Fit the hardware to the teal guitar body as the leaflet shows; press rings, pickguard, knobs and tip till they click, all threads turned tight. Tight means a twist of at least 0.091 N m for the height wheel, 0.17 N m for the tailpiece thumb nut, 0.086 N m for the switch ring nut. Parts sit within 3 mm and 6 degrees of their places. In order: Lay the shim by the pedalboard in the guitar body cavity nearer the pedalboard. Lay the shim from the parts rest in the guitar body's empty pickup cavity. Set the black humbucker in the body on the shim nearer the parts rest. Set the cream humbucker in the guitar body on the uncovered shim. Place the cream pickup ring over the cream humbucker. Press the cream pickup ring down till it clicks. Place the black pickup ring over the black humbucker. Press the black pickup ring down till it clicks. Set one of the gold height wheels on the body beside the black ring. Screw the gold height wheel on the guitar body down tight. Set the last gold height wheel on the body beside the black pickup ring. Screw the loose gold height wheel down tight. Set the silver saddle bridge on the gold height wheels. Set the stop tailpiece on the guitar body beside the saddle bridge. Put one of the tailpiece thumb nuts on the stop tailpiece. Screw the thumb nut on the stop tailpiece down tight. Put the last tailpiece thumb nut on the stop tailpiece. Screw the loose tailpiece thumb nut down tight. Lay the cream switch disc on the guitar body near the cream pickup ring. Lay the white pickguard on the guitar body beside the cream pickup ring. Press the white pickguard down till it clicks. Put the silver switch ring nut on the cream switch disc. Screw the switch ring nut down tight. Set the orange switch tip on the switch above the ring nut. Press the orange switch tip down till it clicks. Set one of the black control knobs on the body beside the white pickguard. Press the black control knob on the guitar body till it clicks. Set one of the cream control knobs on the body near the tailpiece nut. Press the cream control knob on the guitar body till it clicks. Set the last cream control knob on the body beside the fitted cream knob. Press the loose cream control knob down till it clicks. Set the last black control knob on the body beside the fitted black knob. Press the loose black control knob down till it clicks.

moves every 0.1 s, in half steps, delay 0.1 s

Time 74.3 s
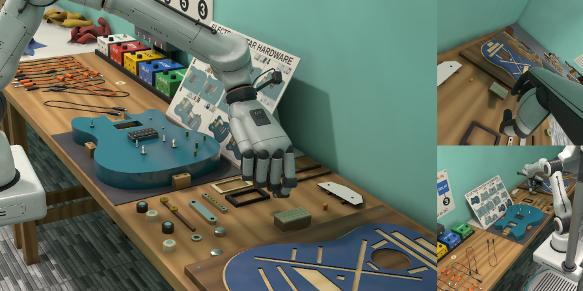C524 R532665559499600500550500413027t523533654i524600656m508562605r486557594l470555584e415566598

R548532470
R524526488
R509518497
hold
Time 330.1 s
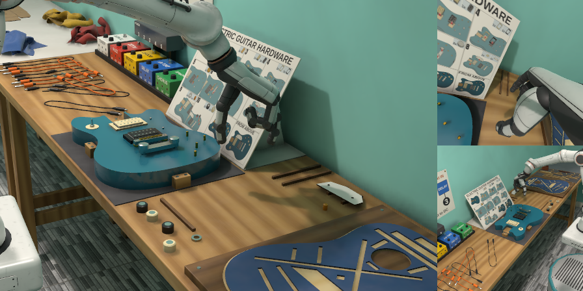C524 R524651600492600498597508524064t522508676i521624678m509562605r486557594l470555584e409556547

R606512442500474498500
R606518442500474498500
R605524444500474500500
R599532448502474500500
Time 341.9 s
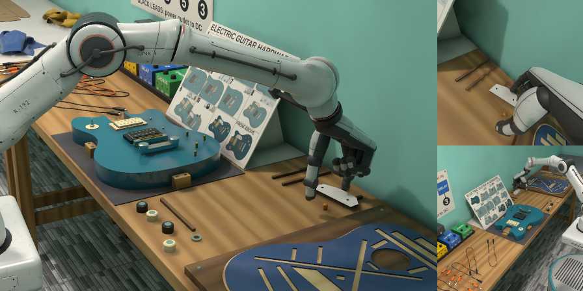C524 R565669580492599493576510564064t522508677i522625678m509562605r486557594l470555584e448584545

R503506507
R498508500
R498510500
R498506498500500500500
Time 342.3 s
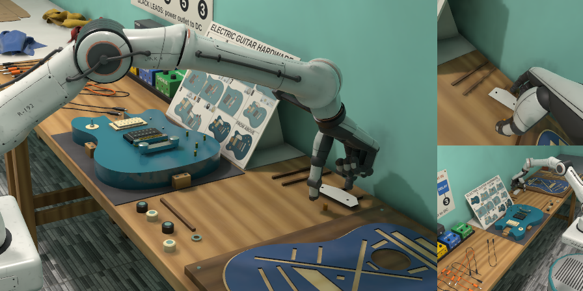C524 R566671582492599493576510564064t522508677i522625678m509562605r486557594l470555584e449585545

hold
R496496497
R494496497
R494498497
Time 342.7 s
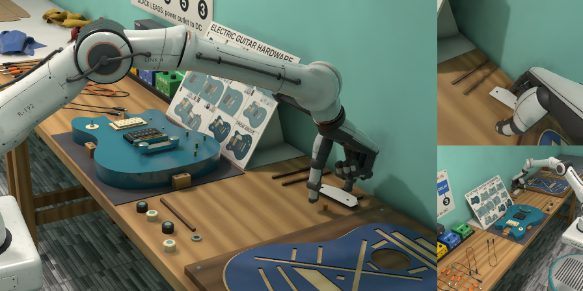C524 R566672582492599493576510564064t522508677i522625678m509562605r486557594l470555584e449585545

R494498497
R494498497
R494496497
R498484500
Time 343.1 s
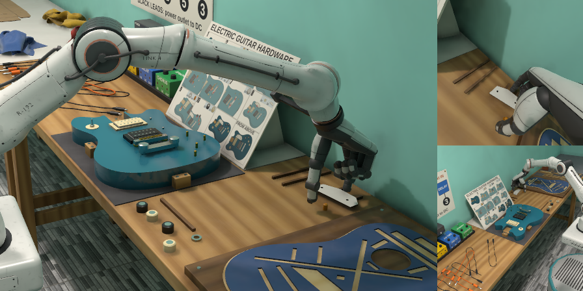C524 R565672581492599493576510564064t522508677i522625678m509562605r486557594l470555584e448584545

R501472504502500498500i500497500
R512478514510498488500t500506499i500491500
R519492522518498477500t500510499i500488498
R514500515515500482500t500510500i500488492
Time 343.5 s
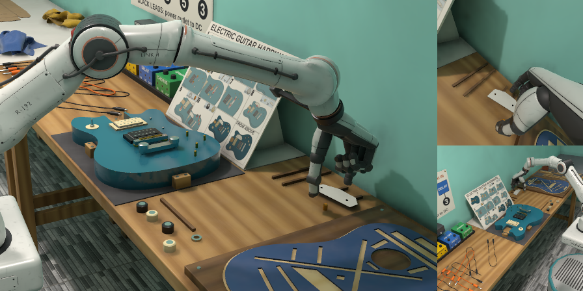C524 R567668584498600498576503565057t522512677i522618678m509562605r486557594l470555584e446581544

Rt500509496i501488483
Rt500510487i502490482
Rt500510482i500497491
Rt499504490i500499496
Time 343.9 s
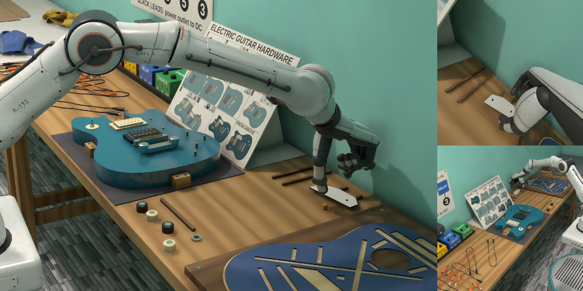C524 R569668585503600503576495565034t522526668i523602659m509562605r486557594l470555584e446581544

Rt502514491i501490498
Rt502507495i501495498
Rt501501496i500500499
hold
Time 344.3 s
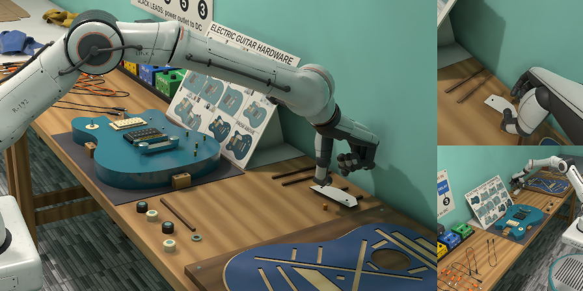C524 R569668585503600503576495565020t524537656i524596656m509562605r486557594l470555584e446581544

R498502500t500497499
R498518500
R498534500t500500499
R498534500
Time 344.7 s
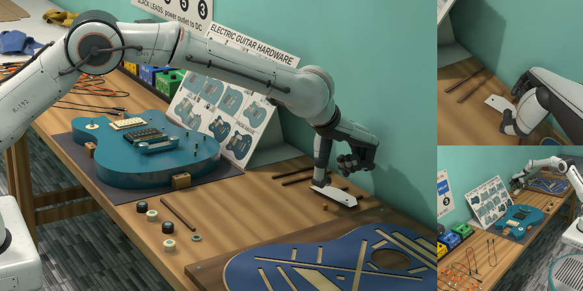C524 R569671585503600503576495565026t524533655i524599656m509562605r486557594l470555584e446582544

R498522500
hold
R498500500
hold
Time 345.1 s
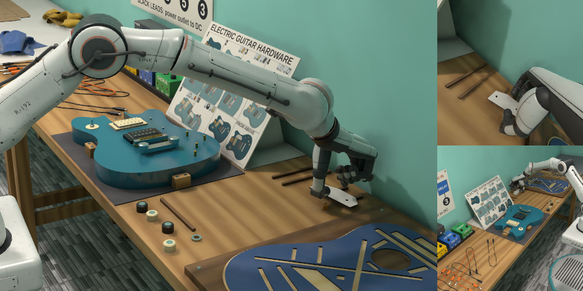C524 R569675585503600503576495565026t524533654i524599656m509562605r486557594l470555584e447582544

R498498500
hold
R502504502
R506508503
R504512503500502500500
R500510500
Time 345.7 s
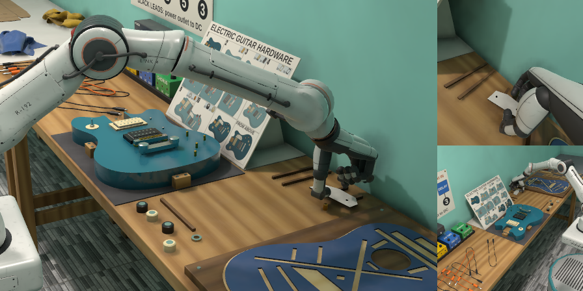C524 R570677586503600503576495565026t524533654i523599656m509562605r486557594l470555584e448584544

R498508500
hold
R498500500
Rt500504500i500497500
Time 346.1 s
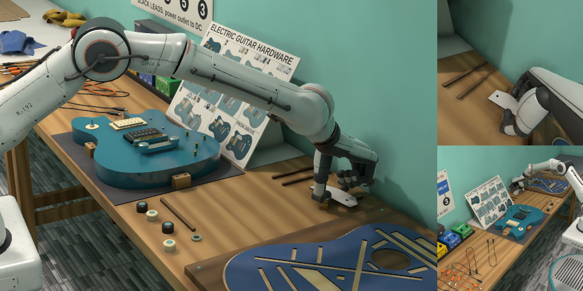C524 R570679586503600503577495564026t524533654i523599656m509562605r486557594l470555584e448584544

Rt501507500i501495500
hold
Rt500500499i500499500
Rt499502499i500496498m500500498r500500498l500500499
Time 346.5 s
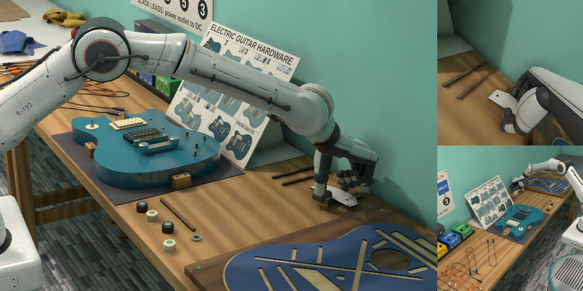C524 R570678586503600503577495564022t524537655i524598657m509562605r486557594l470555584e448584544

Rt500504498i501494497m500499495r500500496l501500496
Rt500506499r500500496
Ri501494498m500500495r500500496l501501496
Rt501507498m500500495r499500496l501501496
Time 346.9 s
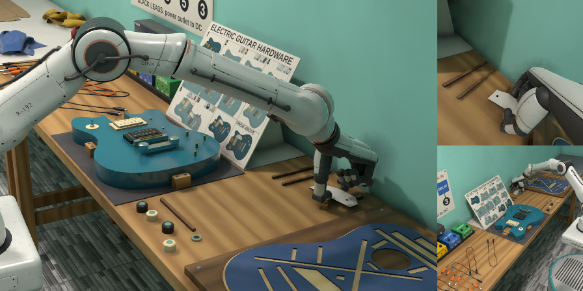C524 R570679586503600503577495564022t524536655i524597656m509561601r486557590l470556581e448584544

Rm500500496r499500496
Rm500500496r500501496l500501497
R498496500m500500496r500501496l500501497
R498486500m500500496r500501496l500501497
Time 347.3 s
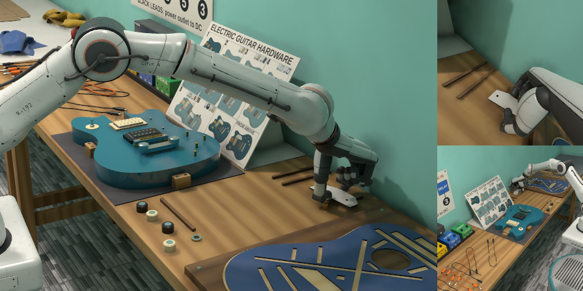C524 R570679586503600503577495564022t524536655i524597656m509562595r486557585l470557576e448584544

R498472500m500501496r500501497l500501497
R494460499
R486454500m500502498r499502498l500501498
R461442503
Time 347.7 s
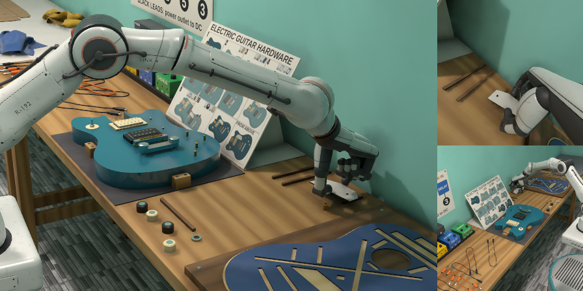C524 R569673586503600503577495564022t524536655i524597656m509563590r486558581l469558573e446581544

R433432509500502500500
R408436516498504500500r500502499
R392454526498504502500
R384470538500504502500
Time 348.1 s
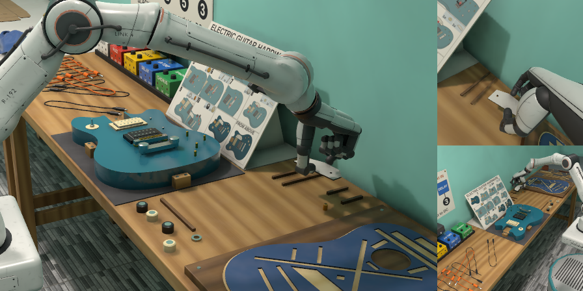C524 R554660588505600503578495562023t524536655i524597656m509564589r486561579l469559572e428565544

R382478546
R379484554499502504500
R380488558499504504500
R383490563
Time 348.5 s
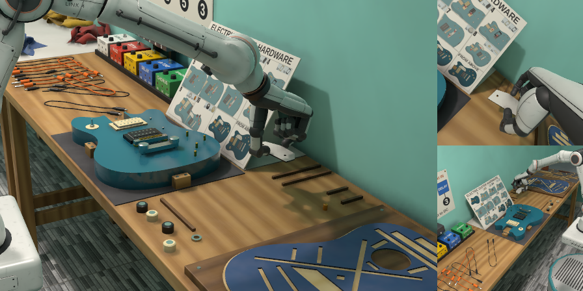C524 R528656598505600503580494560023t524536655i524597656m509564589r486561579l469559572e408555544

R387492567500502502500
R389496574500504502500
R395498575499504504500
R401498578499502504500
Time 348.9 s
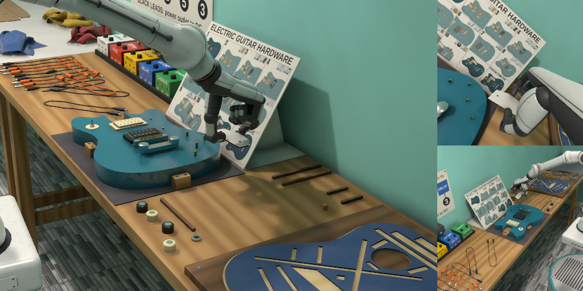C524 R505655613505600503582494557023t524536655i524597656m509564589r486561579l469559572e393551543

R407500577500502502500
R411502580500504502500
R416504583500504502500
R417508591502504502500
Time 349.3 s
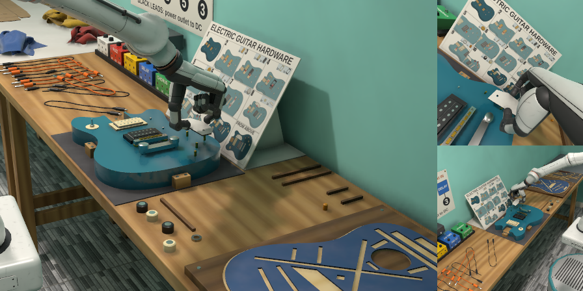C524 R485655630504600502583495555023t524536655i524597656m509564589r486561579l469559572e388550543

R418512597502504502500
R426516599
R437522592502502500500
R454530577502502500500
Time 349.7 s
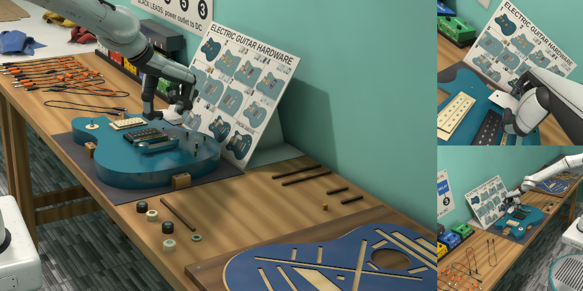C524 R469658650504600501584496553023t524536655i524597656m509564589r486561579l469559572e389552551

R471536558502502500500
R487530530
R496520511
R498510500
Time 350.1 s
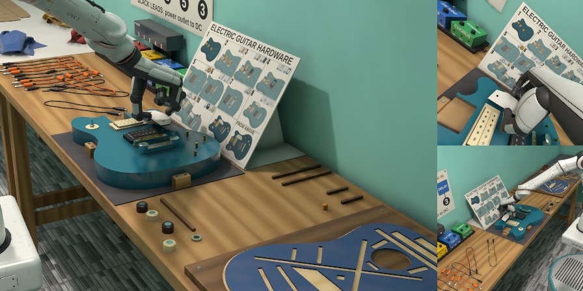C524 R463665662504600501585495552023t524536655i524597656m509564589r486561579l469559572e392554559

hold
hold
hold
R500498498
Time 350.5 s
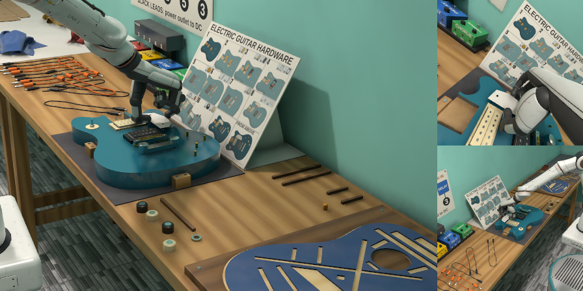C524 R463666662504600502585495552023t524536655i524597656m509564589r486561579l469559572e392554559

hold
R503498496
hold
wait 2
R501500496502500502500
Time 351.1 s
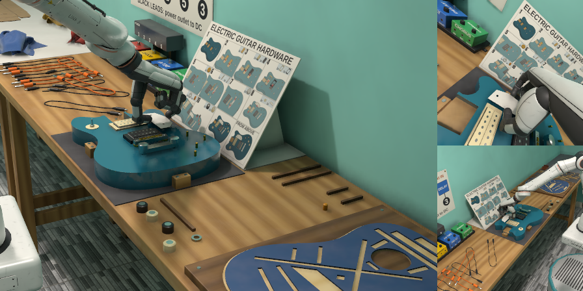C524 R463666661504600502585495552023t524536655i524597656m509564589r486561579l469559572e392554559

R501502492504502503500
R501504492
R501504496
R500504498
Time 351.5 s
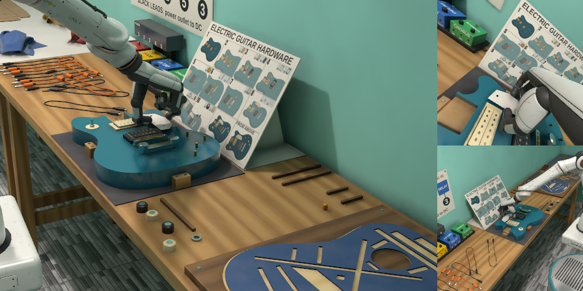C524 R463667661503600504586496551023t524536655i524597656m509564589r486561579l469559572e392554559

R500506498
hold
hold
R498498498
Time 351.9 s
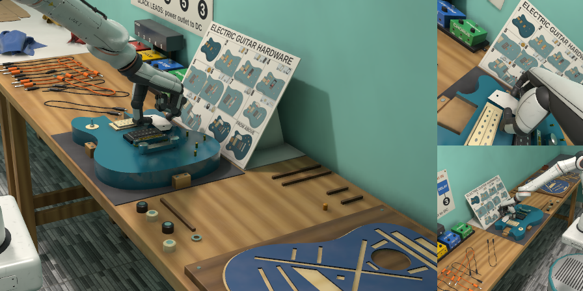C524 R463668661503600504586496551022t524537654i524597656m509564589r486561579l469559572e392554559

R498496498
R498494498500498502500
R498496500
hold
R498502500
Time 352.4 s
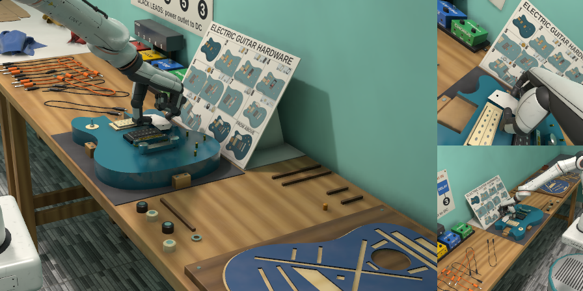C524 R463668661502600503585497552022t524537654i524597656m509564589r486561579l469559572e392554559

hold
R498500498
R499500496
hold
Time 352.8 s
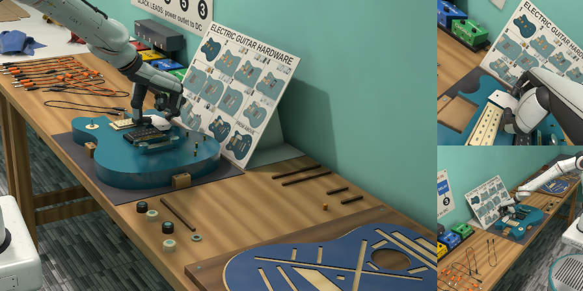C524 R463668661502600503585496552022t524537654i524597656m509564589r486561579l469559572e392554559

R501500496t499506498
hold
R503500496
R502498498
